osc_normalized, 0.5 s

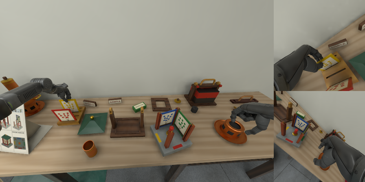R 401 -337 304, -1 -1 -100, 91 42 -1, 25, tips 15 19 124, 15 75 125, 6 43 74, -10 40 66, -21 39 59. L 530 626 151, -6 -1 -100, -96 -28 6, 4, tips 15 -38 124, 24 -57 125, 7 -57 125, -10 -40 66, -21 -39 59. Base. Camera 80 18 661, 78 16 -61, 20 -98 0

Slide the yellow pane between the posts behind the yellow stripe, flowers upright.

[-0.001, -0.002, 0.000, 0.000, 0.000, 0.000, 0.47, 0.000, 0.000, 0.000, 0.000, 0.000, 0.000, 0.000, 0.000, 0.000, 0.000, 0.000, 0.000, 0.000, 0.000, 0.000, 0.000, 0.000, 0.000, 0.000, 0.000, 0.000, 1.00, 0.009, -0.038, -0.013, -0.004, 0.026, -0.001, -0.005, 0.029, -0.003, 0.000, 0.000, 0.000, -0.001, 0.000, -0.006, 0.000, 0.000, 0.000]
